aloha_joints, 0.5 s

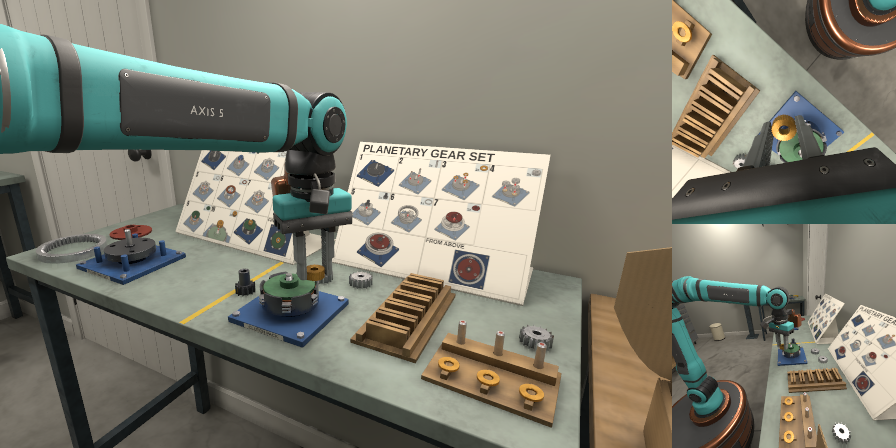R joints 9 -3 102 0 82 -60, 615 -89 127, 0 -1 -100, -78 62 0, 31. Camera 104 -405 406, 83 45 -32, 47 -88 -1
[0.156, -0.059, 1.773, -0.008, 1.425, -1.052, 0.28]

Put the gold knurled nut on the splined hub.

[0.010, 0.007, 1.727, -0.001, 1.401, -1.533, 0.18]
